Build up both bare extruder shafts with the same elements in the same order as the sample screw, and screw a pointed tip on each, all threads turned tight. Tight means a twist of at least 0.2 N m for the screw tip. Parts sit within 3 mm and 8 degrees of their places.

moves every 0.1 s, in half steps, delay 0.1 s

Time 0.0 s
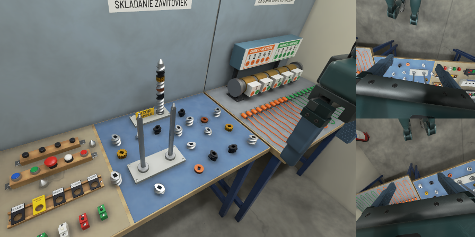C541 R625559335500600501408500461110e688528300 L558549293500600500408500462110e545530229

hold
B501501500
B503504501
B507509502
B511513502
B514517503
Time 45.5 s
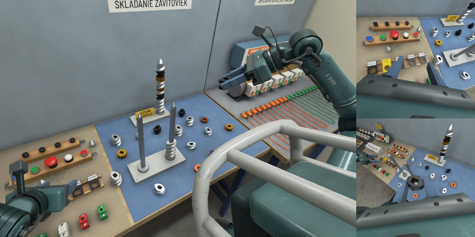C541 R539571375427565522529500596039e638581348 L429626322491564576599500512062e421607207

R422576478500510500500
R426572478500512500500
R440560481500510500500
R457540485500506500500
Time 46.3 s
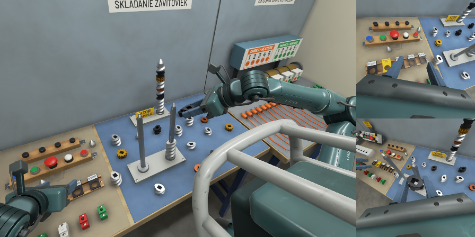C541 R516593369430565530539500592039e628576353 L429626322491564576599500512062e421607207

hold
hold
R490480506
R479462511
R466454516
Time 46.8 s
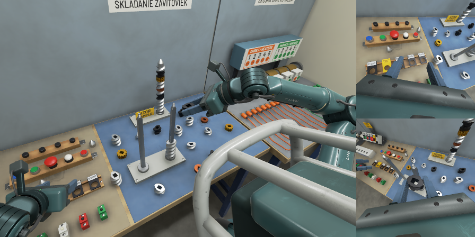C541 R514590370430565530539500592039e627576353 L429626322491564576599500512062e421607207

R458460519e455468501
R456476520500502500500
R462496518
R475514512
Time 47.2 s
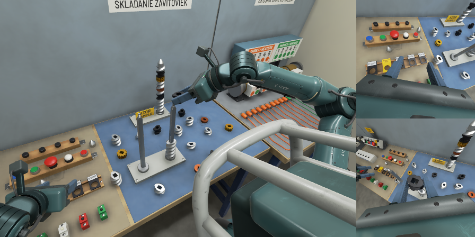C541 R506583373430565530539500592039e618570354 L429626322491564576599500512062e421607207

R490522506
R498524501
R500524500
R500526500
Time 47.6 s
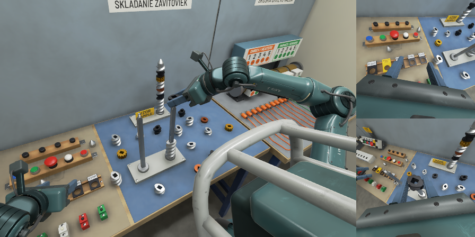C541 R503589375430565530540500592039e615571355 L429626322491564576599500512062e421607207

R500528500
R502540499
R501558502
R500578500
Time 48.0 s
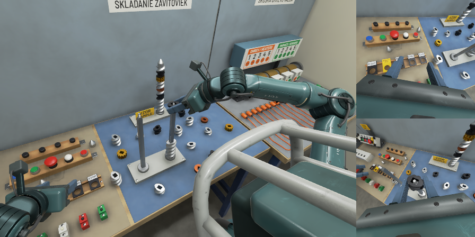C541 R503597375430565530540500592039e617574357 L429626322491564576599500512062e421607207

R500596500e507526512
R500606500e505528513
R502602499e502530514
R502592499e498530516
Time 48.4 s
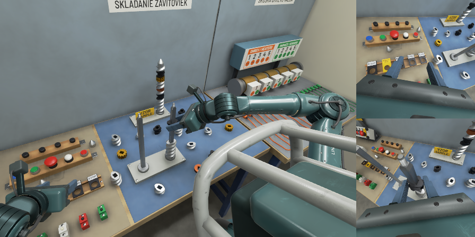C541 R503616375430564531540500592039e617578359 L429626322491564576599500512062e421608207

R501580497e495528515
R501558497e496522510
R501536497e499516507
R502516499e499506503
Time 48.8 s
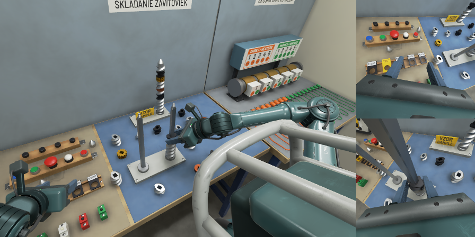C541 R503631375430564531540499592039e617585362 L429626322491564576599500512062e421608207

hold
hold
R502508499497500499523
hold
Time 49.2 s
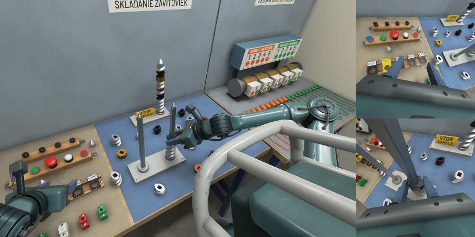C541 R503631375429564531540499592039e617585362 L429626321491564576599500512062e421608207

hold
hold
hold
hold
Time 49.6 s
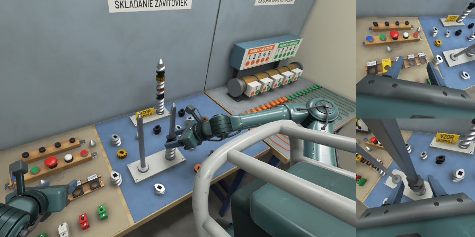C541 R503632375430564530540500592062e617585362 L429626322491564576599500512062e421608207

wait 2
R517496493
R536492487500498500500
R553490487500496500500
R558498494500494500500
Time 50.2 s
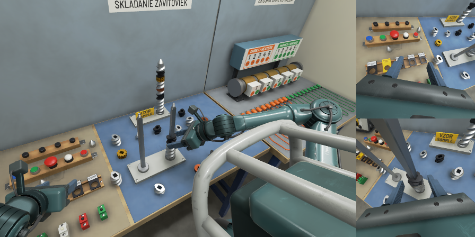C541 R509631373429564530539500592062e624587360 L429626322491564576599500512062e421608207

R552514511500492500500
R541528531500488500500
R541540548500484500500
R545546557500480500500e539536484
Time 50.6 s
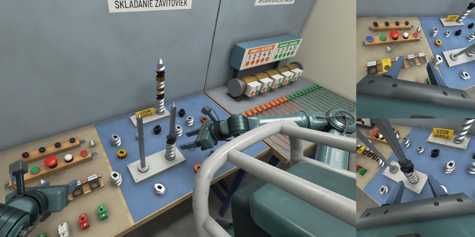C541 R519635377428564525532500595062e635594356 L429626322491564576599500512062e421608207

R548550558500480500500e535538486
R544548555501480502500e524536490
R535538544503484501500
R524524533502488499500
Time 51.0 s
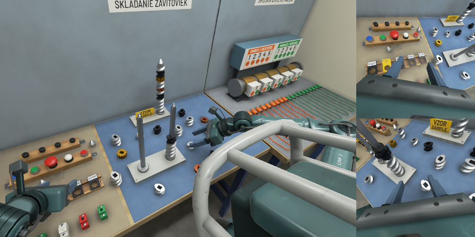C541 R528644388425564515520501598062e640600354 L429626322491564576599500512062e421607207

R511512517
hold
hold
hold
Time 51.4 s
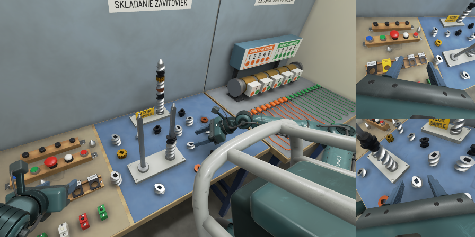C541 R531648392424564511515500599062e640602354 L429626322491564576599500512062e421607207

hold
R489514500
R481528501
R479540502
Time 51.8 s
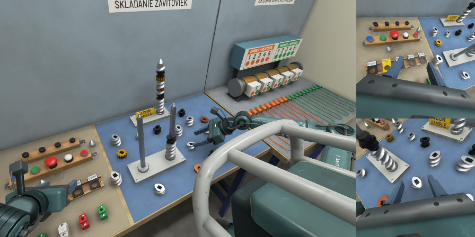C541 R529650392424564511515500599062e639603355 L429626322491564576599500512062e421607207

R481544501
R490538502
R496528502
R500516500
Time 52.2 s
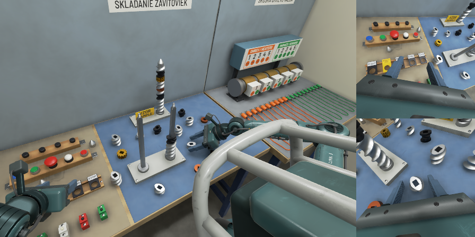C541 R526658393424564511515500599062e635604358 L429626322491564576599500512062e421607207

hold
hold
R500500500500500500460
R500500500500500500460
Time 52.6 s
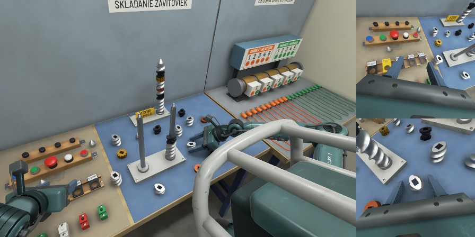C541 R526659393424564511515500599062e635605358 L429626322491564576599500512062e421607207

R500500500500500500460
R500498500500500500460
R500498500500500500460
hold
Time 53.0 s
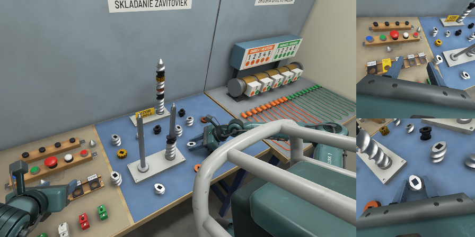C541 R526659393424564511515500599038e635605358 L429626322491564576599500512062e421607207

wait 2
R500478500
R497452497500498500500
R494422490500496500500
R491406482500494500500e503468492
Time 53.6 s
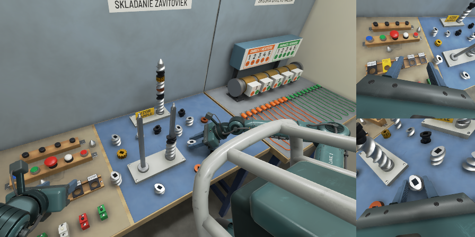C541 R526654392424564511514500599038e636603357 L429626322491564576599500512062e421607207

R486398476500490500500
R483398470500486500500
R483398468500486500500
R483398470500486500500
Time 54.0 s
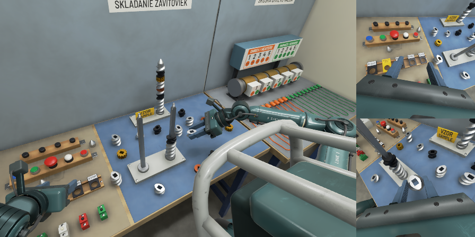C541 R523633387424564506507500600038e636597356 L429626322491564576599500512062e421608207

R482398471500484500500e482466503
R482396473501484502500e477462503
R482398473501486502500e475460502
R482404473500486500500e473464502
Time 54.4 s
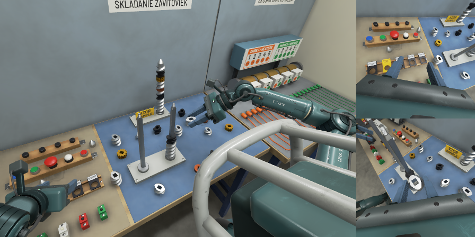C541 R520611381424564497496500600038e632590357 L429626322491564576599500512062e421607207

R486422476500488500500e473470502
R489446483500492500500e481478501
R494472492e489488500
Re497496499
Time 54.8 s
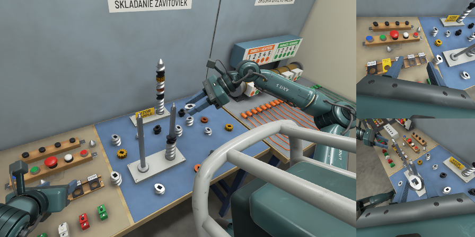C541 R517595375424565491488500599038e627583357 L429626322491564576599500512062e421608207

R501500502
hold
R498496501
R488480498
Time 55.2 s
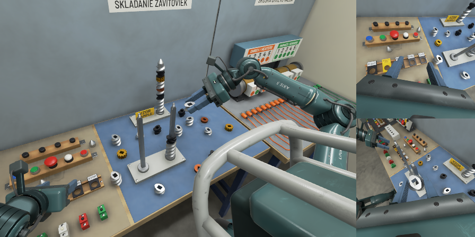C541 R517593375424564491487500599038e626583357 L429626322491564576599500512062e421608207

R475462497
R462458496
R454464497
R453480496
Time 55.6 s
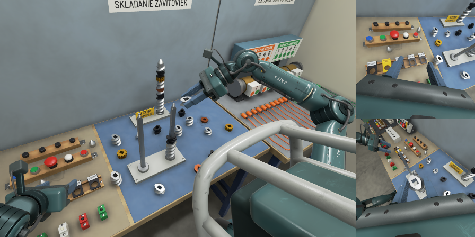C541 R512587375424565491487500599038e621579358 L429626322491564576599500512062e421608207

R459500495
R475516497
R489522500
R497526499
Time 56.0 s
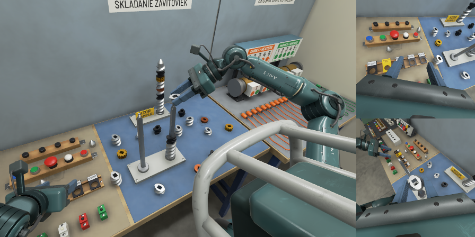C541 R503587374424565491487500599038e614577360 L429626322491564576599500512062e421608207

R500526500
R502526499e509504501
R502532499e509504501
R500550500
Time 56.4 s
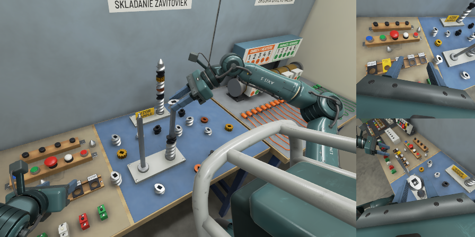C541 R503591374424564491487500599038e615578360 L429626322491564576599500512062e421608207

R501570502
R501588502
R500600500
R500600500
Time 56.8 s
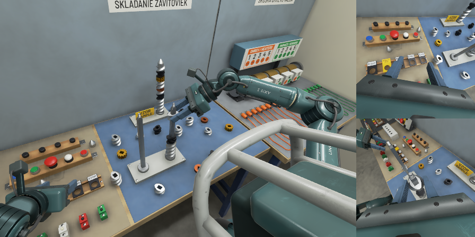C541 R503605374424564491488500599038e618583361 L429626321491564576599500512062e421607207

R502586499e507524506
R502562499
R501536497
R500516500
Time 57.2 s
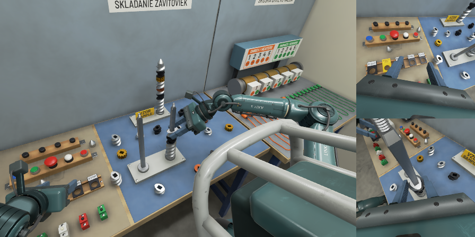C541 R503624374424564491488500599038e619589363 L429626322491564576599500512062e421607207

R500506500
hold
hold
R500506500499500498524
hold
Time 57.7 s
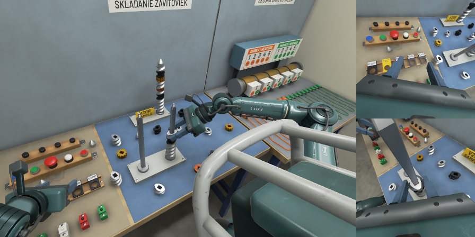C541 R503625374424564491488499599038e619590363 L429626321491564576599500512062e421607207

hold
hold
hold
hold
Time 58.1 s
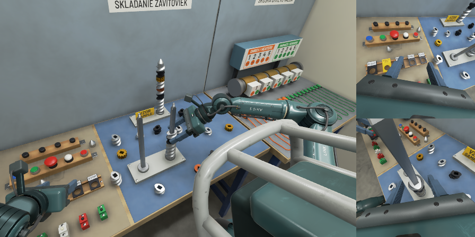C541 R503626374424564491488500599062e619590363 L429626322491564576599500512062e421607207

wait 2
R523494503
R548490511
R560496525
R557506539
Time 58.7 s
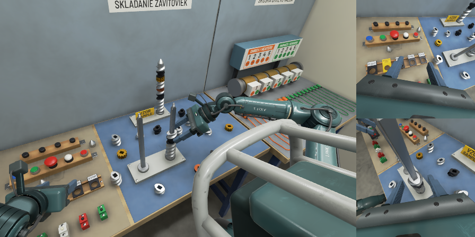C541 R510625375424564491488500599062e626592361 L429626322491564576599500512062e421607207

R538528560
R517546577500502500500
R503560587
R500562591
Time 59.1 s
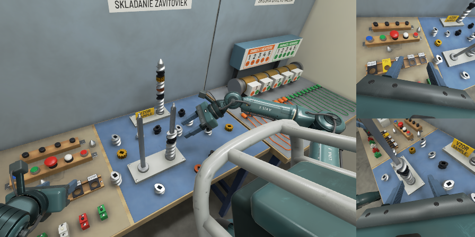C541 R516630387424564491488500599062e627597361 L429626322491564576599500512062e421607207

R499562591e456530525
R498560590500502500500e456526520
R499548572
R500536552
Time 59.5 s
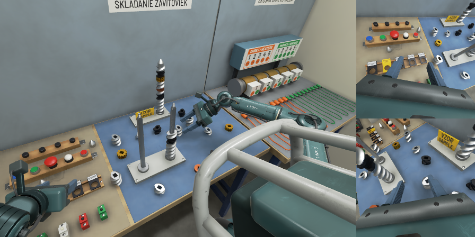C541 R516644408424564491489501599062e617605367 L429626322491564576599500512062e421608207

R501518528
hold
hold
hold
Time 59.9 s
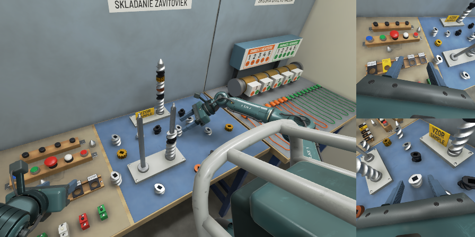C541 R516648413424564491489501599062e615607368 L429626322491564576599500512062e421607207

R488510498
R479524496
R476536495
R481540497
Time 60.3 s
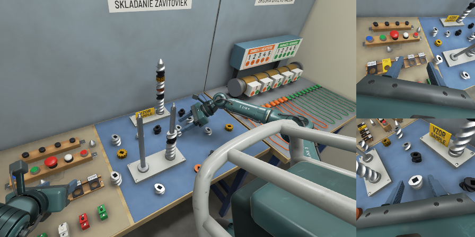C541 R513651412424564491489500599062e612608369 L429626322491564576599500512062e421607207

R488534498
R495526498
R500514500
hold
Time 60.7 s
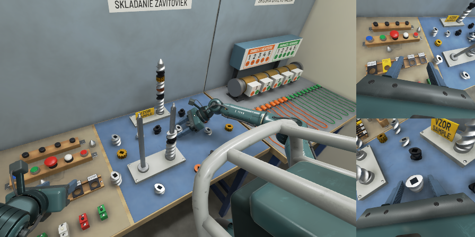C541 R511657412424564491489500599062e611611369 L429626322491564576599500512062e421607207

hold
R500500500500500500460
R500500500500500500460
R500500500500500500460
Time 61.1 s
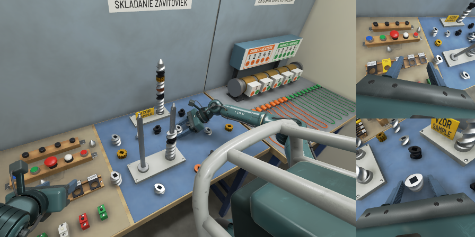C541 R511658412424564491489500599060e611611369 L429626322491564576599500512062e421607207

R500500500500500500460
R500500500500500500460
R500500500500500500490
R500500500500500500490
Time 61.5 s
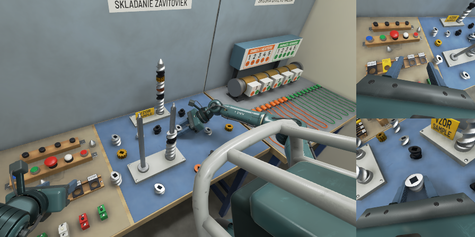C541 R511658412424564491489500599039e611611369 L429626322491564576599500512062e421607207

R500500500500500500490
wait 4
R503476497500502500500
R504450490500506500500
R510424477500514500500
R518414460500522500500e558436474
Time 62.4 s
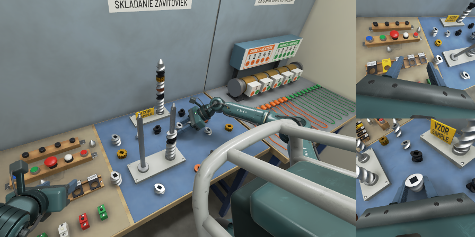C541 R512651411424564494492500600039e613609369 L429626322491564576599500512062e421607207

R525416444500528500500
R525422434500534500500
R522434428498536501500
R517440426498538501500
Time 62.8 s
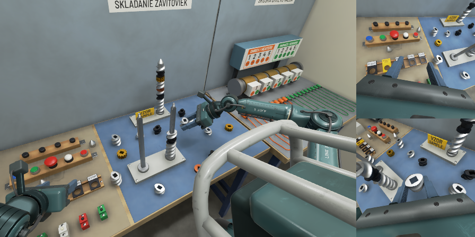C541 R517634399424564512515499599039e626595362 L429626322491564576599500512062e421608207

R513444426498538501500e526444463
R505444427498538501500e513456473
R499446429497538499500
R492448432499538498500
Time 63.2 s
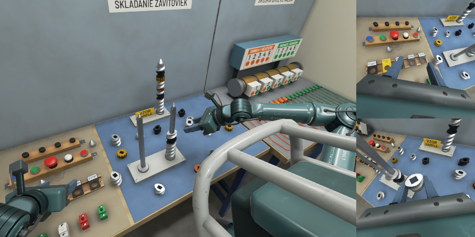C541 R520622383430564532542500591039e632583354 L429626322491564576599500512062e421607207

R480450435500540500500
R472452436500540500500
R460454441498538501500
R451454444498540501500e396410467
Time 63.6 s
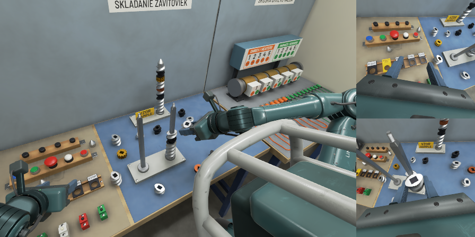C541 R514611367444564552568500573039e618564349 L429626322491564576599500512062e421607207

R443456450500540500500e382414455
R435456453500538500500e377428449
R431458457500538500500e376446445
R424458458500538500500e373458438
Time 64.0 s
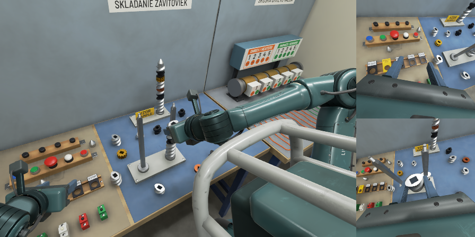C541 R500601357461564566586500550039e593548339 L429626322491564576599500512062e421607207

R421458459503538501500
R424460462503534501500
R438468469501528502500
R457476479500520500500
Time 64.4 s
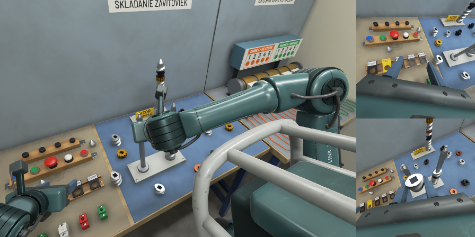C541 R486594349478564573596500529039e573545328 L429626322491564576599500512062e421607207

R478486489500510500500
hold
R500498500501500502500
hold
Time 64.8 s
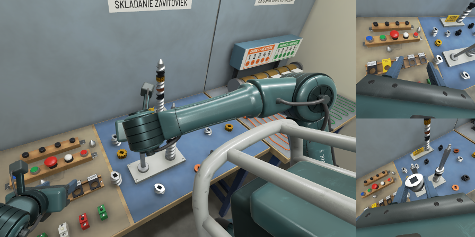C541 R482592347483564575597500523039e564546324 L429626322491564576599500512062e421607207

hold
R496480512
R494460526
R491456541
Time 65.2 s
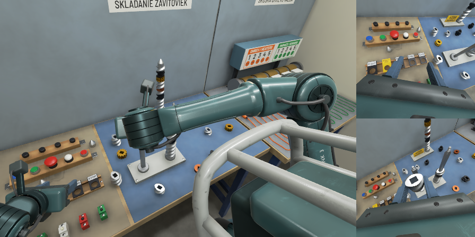C541 R481588349482564575597500523039e565546324 L429626322491564576599500512062e421607207

R489466548
R489486546
R491504536
R493518520
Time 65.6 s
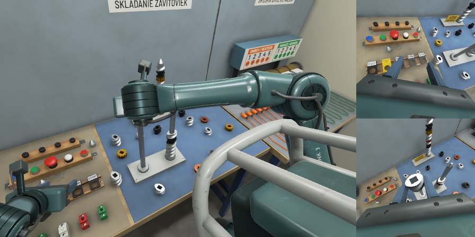C541 R479584358483564575597500522039e564547326 L429626322491564576599500512062e421607207

R499522507
R500526500
R502528499
R500530500
